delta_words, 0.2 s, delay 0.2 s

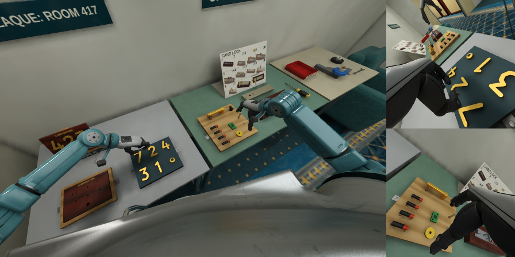R 247 487 393, 0 100 0, -25 0 97, 96, tips 15 -12 123, 21 106 124, 4 106 125. L -258 592 274, 8 100 3, -89 8 -44, 9, tips 18 -30 106, 18 -64 107, 6 -43 74. Base. Camera 676, 0 82 57, 100 0 0

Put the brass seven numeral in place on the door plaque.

R right 0 L left 20 down 31 away 3 tipaway 1 cw 13 open 1t500500500i500500501m500500500 B500500500
